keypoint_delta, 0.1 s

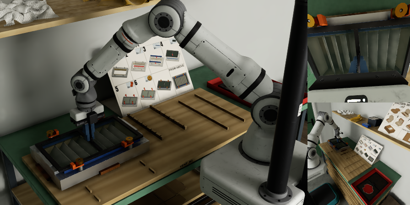R -242 793 1211, -1 100 1, 79 0 61, 7. Camera 886, -1 48 88, 100 1 0

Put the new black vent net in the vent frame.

R500500500473500480525500521
